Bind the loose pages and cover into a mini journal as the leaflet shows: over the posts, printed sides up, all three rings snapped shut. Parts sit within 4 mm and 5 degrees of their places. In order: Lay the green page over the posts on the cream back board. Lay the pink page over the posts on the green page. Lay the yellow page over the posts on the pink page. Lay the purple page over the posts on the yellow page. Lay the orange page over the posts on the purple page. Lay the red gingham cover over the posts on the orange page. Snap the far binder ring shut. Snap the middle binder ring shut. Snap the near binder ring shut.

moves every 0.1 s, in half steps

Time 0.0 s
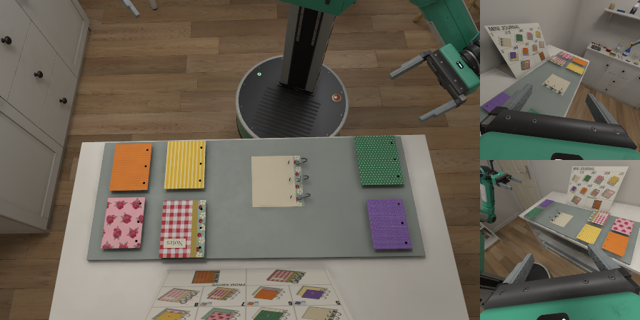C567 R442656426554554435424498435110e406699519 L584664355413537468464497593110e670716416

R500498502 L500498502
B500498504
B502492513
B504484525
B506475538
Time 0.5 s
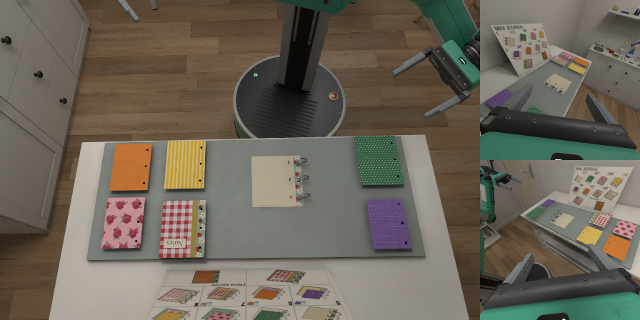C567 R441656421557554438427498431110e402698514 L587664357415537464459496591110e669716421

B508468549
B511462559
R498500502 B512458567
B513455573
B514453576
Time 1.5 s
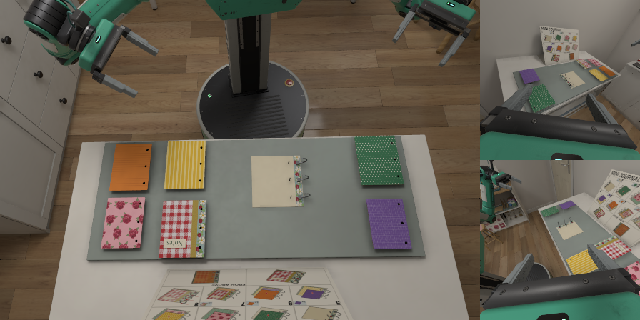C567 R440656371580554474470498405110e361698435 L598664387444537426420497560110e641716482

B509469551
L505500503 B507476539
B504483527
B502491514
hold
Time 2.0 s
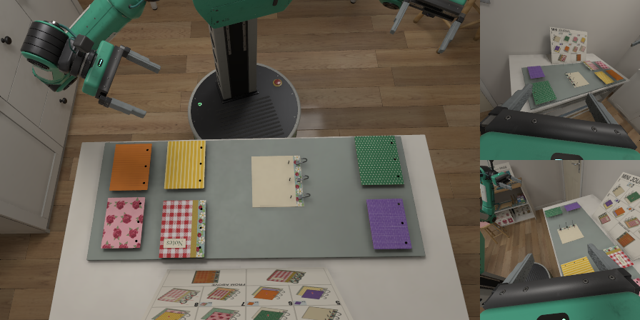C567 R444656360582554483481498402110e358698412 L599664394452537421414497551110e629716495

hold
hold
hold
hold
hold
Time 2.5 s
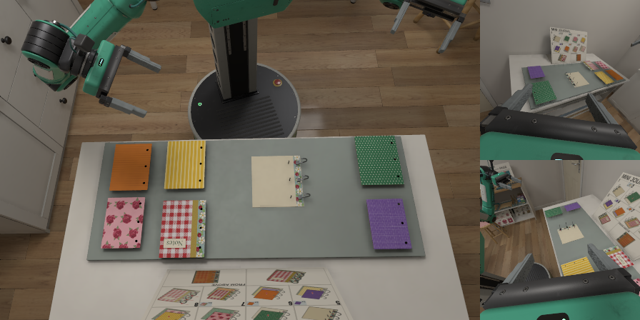C567 R444656361582554483481498402110e358698412 L599664394452537421414497551110e629716495

R502498502
R508498501502500498500
R514496498505498493500
R521496493509498491500e508502485
R527496490512498488500e511502480
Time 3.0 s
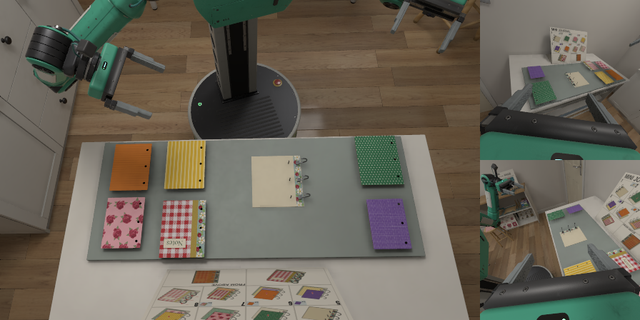C567 R448656359585551486482504402110e358698410 L599664394452537421414497551110e629716495

R535496489514498488500e511502478
R543494488516496485500e512502474
R548494485520496483500
R554494484524498482500
R560494483528498482500
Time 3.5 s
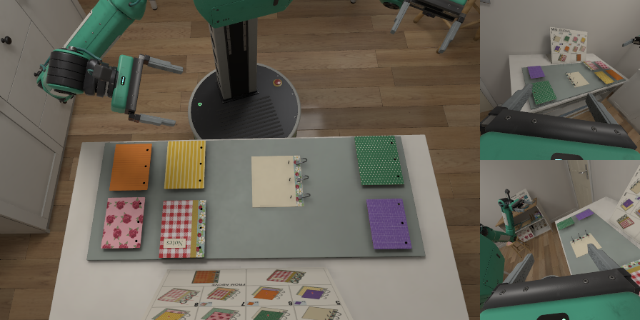C567 R460654355592540497486525404110e362698403 L599664394452537421414497551110e629716495

R564494482530496481500e520498461
R570496480532496481500e520494459
R574500479534498483500e522490458
R578502478536498487500e525490454
R580506480537500488500e525486454
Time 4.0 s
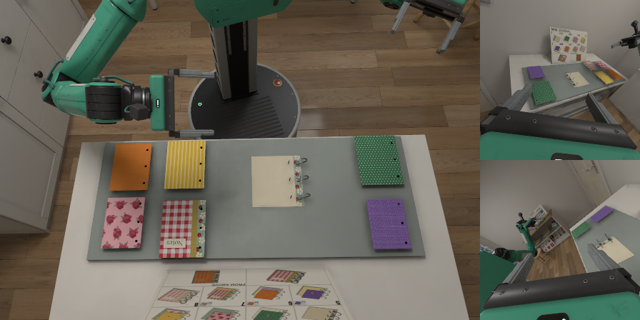C567 R480655349596525511495556417110e368696391 L599664394452537421414497551110e629716495

R582510480539500490500e525482454
R580516478539502492500e527478453
R580522478540504496500e525474454
R580528480540504498500e526474456
R576534479539506502500e522472458
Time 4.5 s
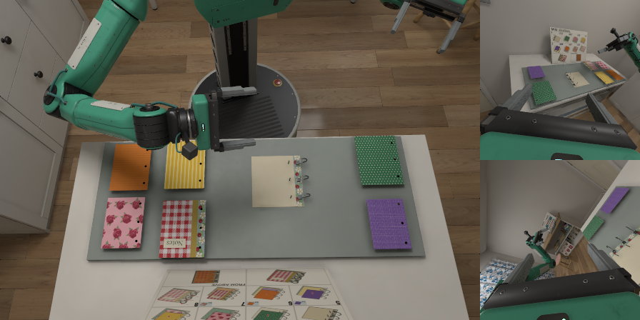C567 R502661343597516517496582443110e376691379 L600664394452537421414496551110e629716495

R569540478537508505500e522468458
R563546476535510507500e521466463
R555548478533512507500e521462465
R549552477530514510500e519462467
R541554476528514510500e518462469
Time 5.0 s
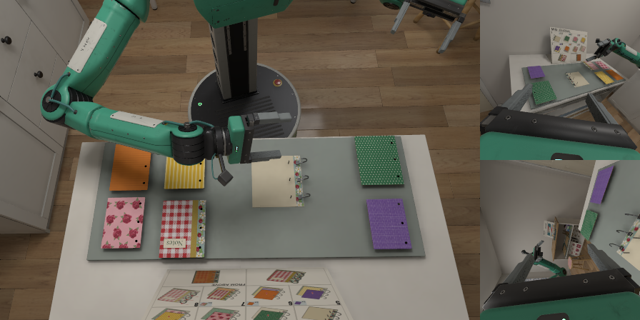C567 R517673338597518514486594470110e382681369 L600664394452537421414496551110e629716495

R533554475524514511500e518466473
R524552474522514511500e513468478
R517550475518514511500e515464478
R511546476516514510500e511468482
R507540479513512508500e512474484
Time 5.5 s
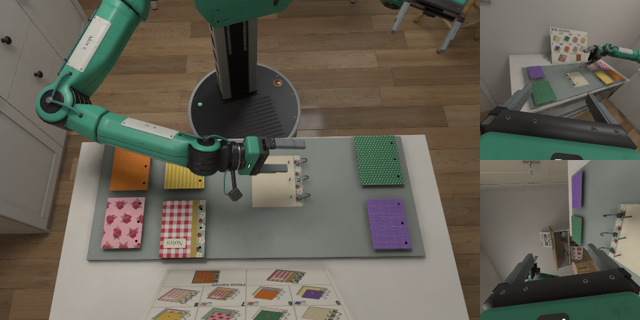C567 R524688330596526505474596492110e385673363 L600664394452537421414496551110e629716495

R503536481511512508500e510476486
R502528484507510507500e508480489
R498520488505508505500e505486493
R497514490503506504500e503490495
R497506496
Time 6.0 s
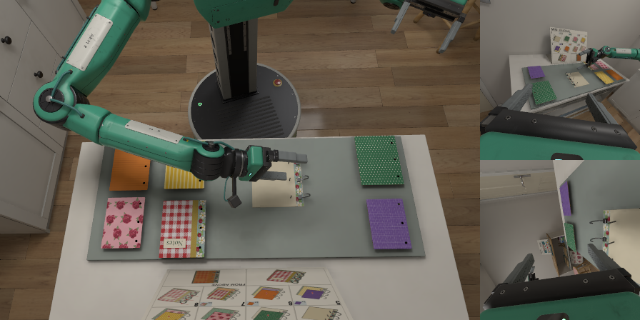C567 R525694326595531500469595500110e387668361 L600664394452537421414496551110e629716495

R498502500
R498498500500500500500
hold
hold
R500498502
hold
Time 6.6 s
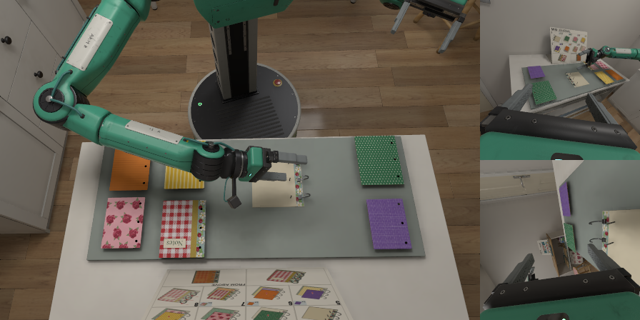C567 R525694326595531500469595500110e387668361 L600664394452537421414496551110e629716495

R501496504
hold
hold
L496498499500500498493
R505500505 L485498482497506494500
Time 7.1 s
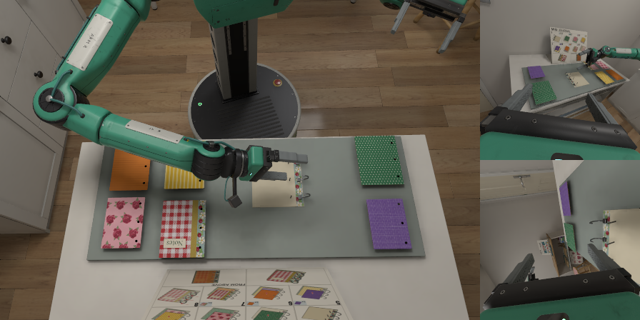C567 R525694326595531500469595500110e387668361 L599664394452538421414497551107e629716494

R513504508500500500495 L470498460496512488485
R524508511 L454498434493520481500
R532512513500500500491 L443498417490524475488e544454417
R539514518 L438498412490526473500e535456398
R544516522500500500495 L438498410490526473487e519464386
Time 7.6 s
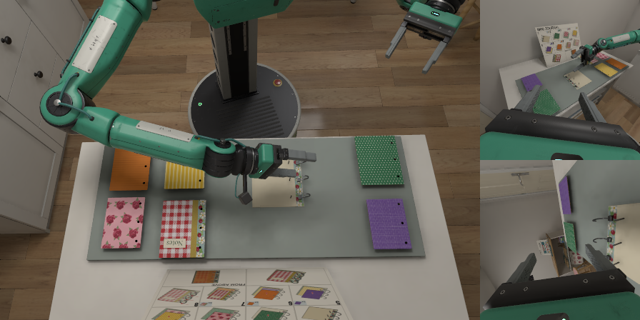C567 R531696328595531500469595500101e392667358 L589664378446542427424512563080e639706477

R548516523 L436496410490526473500e502474374
R548516521500500500495 L436498410490526473488e485482371
R548516523 L436498408490526471500e472482369
R548516523500500500496 L436498408488528472488
R546516524 L436498410488528473500
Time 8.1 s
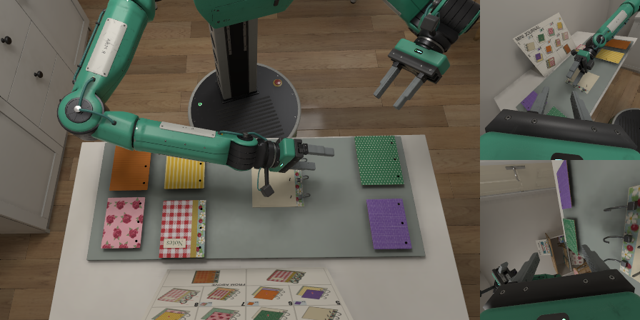C567 R546702335595531500469595500087e404665352 L572665350441551438450537578043e636700444

R546516524500500500495 L436498412490526473488
R548514521 L436496410490526473500
R548516521500502500496 L436498408490526473488
R548516521 L438498408490526471500
R546516524498500502496 L438498410490526471490e436456406
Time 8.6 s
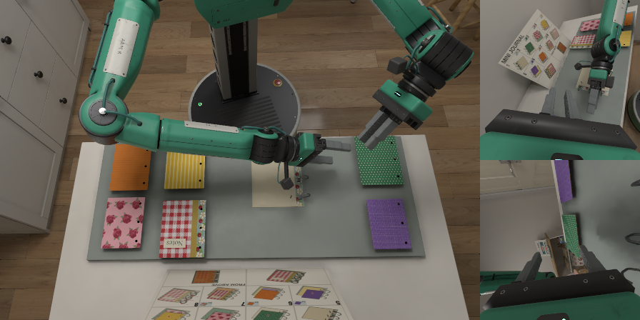C567 R559707340595530499470595501078e418661348 L556665325441562448482553583019e623690416

R539514520 L438498412490526473500e430454413
R535510517 L439498414490526473493e430450421
R526508512 L449498429491522477500
R520504511 L462498447494516485500
R509502509 L480498473495508493500
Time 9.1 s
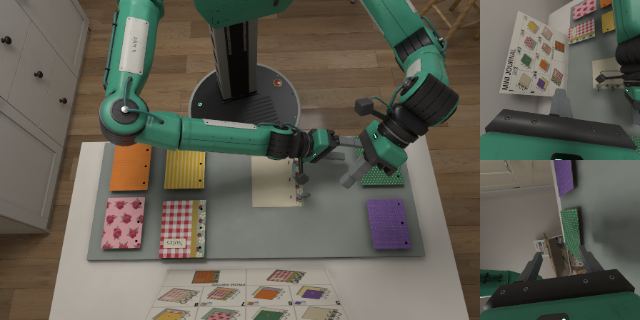C567 R567710344595531500469595500074e429658346 L543665304445571456512559580000e608678398

L493498493497502496500
hold
hold
hold
R500498502
L499496504
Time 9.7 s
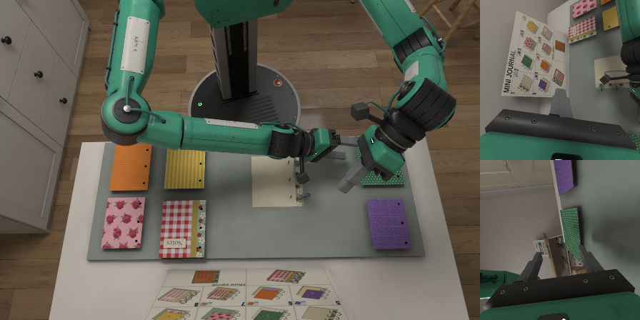C567 R568710344595531499469595500074e430658346 L542665303445571455513560579000e607677397

hold
hold
hold
R514510500500502498500
R528522500
R536530501
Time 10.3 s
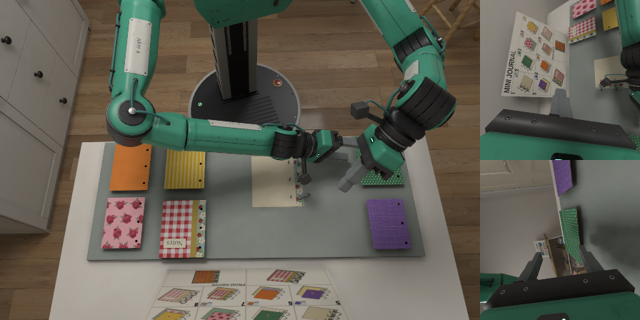C567 R571713344595531499469595501074e433661346 L542665303445571455513560579000e607677397

R536530501500502500500
R528524500
R520514501
R520506501
R522502501
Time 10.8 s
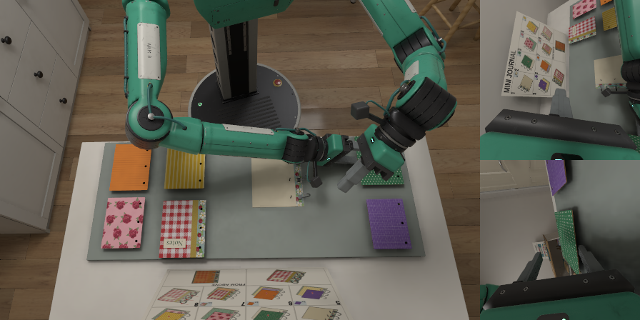C567 R578719343595531498469595501074e440667347 L542665303445571455513560579000e607677397

R518500501
R510498502
hold
hold
hold
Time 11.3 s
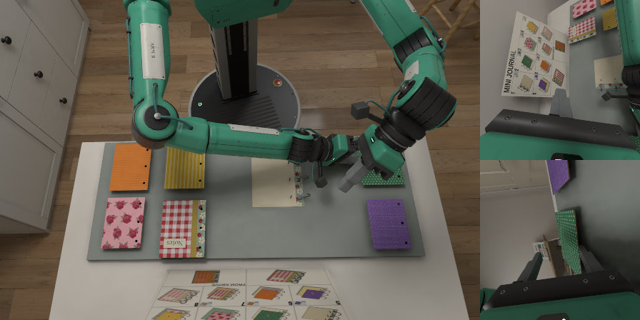C567 R581719343595531498469595501074e443667347 L542665303445571455513560579000e607677397

R500498502500500500460
R500498502500500500460
R501496504500500498460
R499496504500500498460
R498498502500500500472
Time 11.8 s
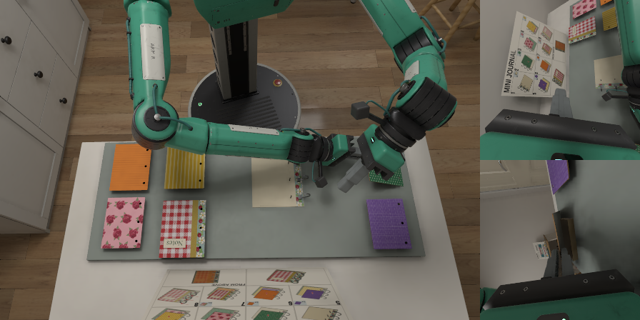C567 R581719344595530498470595501007e443668347 L542665303445571455513560579000e607677397

hold
hold
hold
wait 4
R497496505
hold
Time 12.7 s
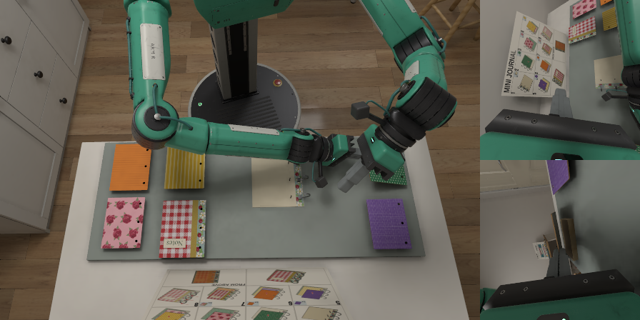C567 R581719343595530498470595501001e443668347 L542665303445571455513560579000e607677397

hold
hold
R498482502
R494466501
R467458499
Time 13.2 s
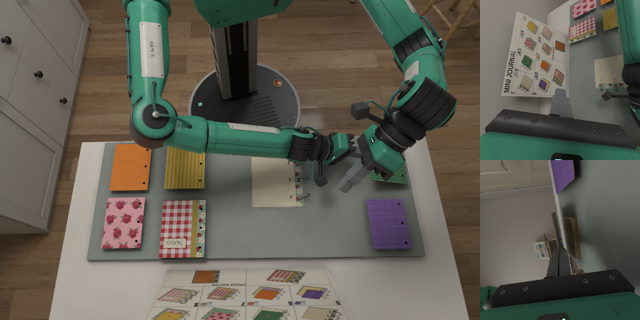C567 R581715343595530498470595501001e442664346 L542665303445571455513560579000e607677397

R436460493
R411470489500500498500
R401484488
R397492489500498498500
R397496489499498496500
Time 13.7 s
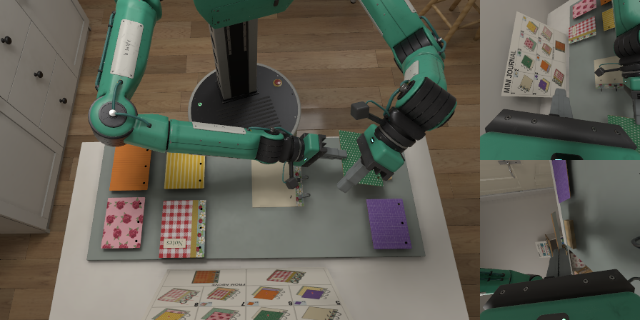C567 R558709340595530498470596501001e418664348 L542665303445571455513560579000e607677397

R397498489e388578551
R397498489e395572558
R399496489500500498500e404566563
R399498489e413556566
R397498487499500496500e417546569
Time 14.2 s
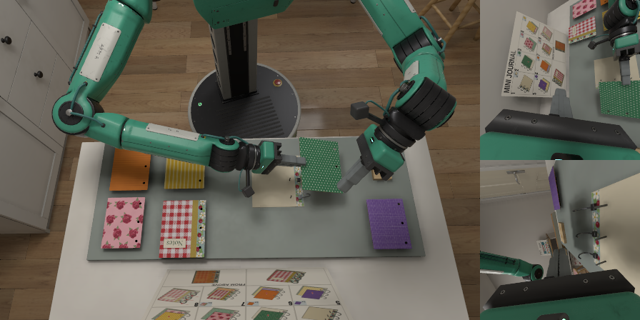C567 R533709336596528498472596501001e390679363 L542665303445571455513560579000e607677397

R399498487
R401502488
R405508488500498498500
R426516491
R451520495
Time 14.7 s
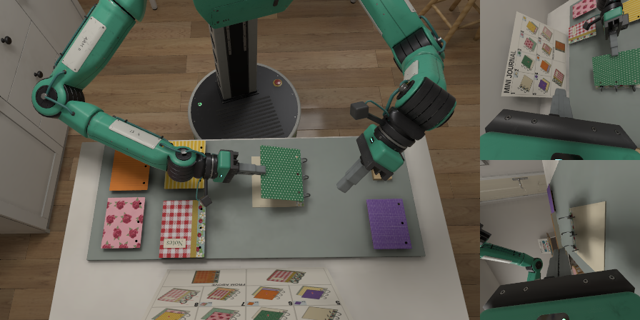C567 R505711331596526498474596500001e372684378 L542665303446571455513560579000e607677397

R478512499500500498500
hold
R500498502
hold
hold
R502498502
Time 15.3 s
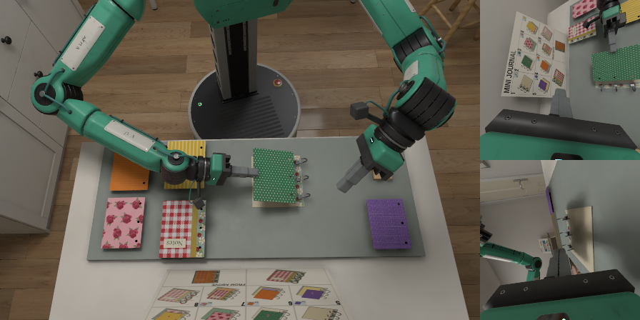C567 R502713331597526498474597500001e371686381 L542665303446571455513560579000e607677397

R504498501
R506500501
hold
hold
hold
R499498504502498500500
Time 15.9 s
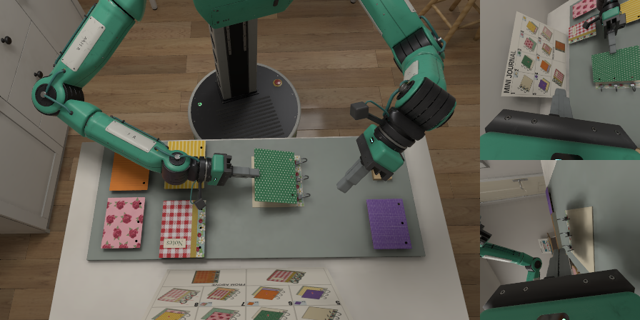C567 R502714331597526499474597500001e371686380 L542665303446571455513560579000e607677397

R499500506502496498500
R501504506
R501506504
R501506504
R503506504
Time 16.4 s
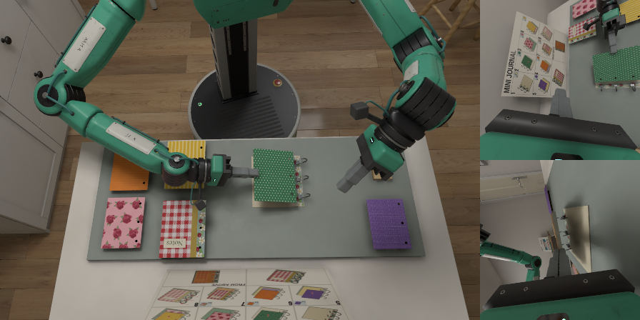C567 R502715331597525500475597500001e371688381 L542665303446571455513560579000e607677397

R502508502500500502500
R502512502
R502514502500500502500
R500512502
R500506502
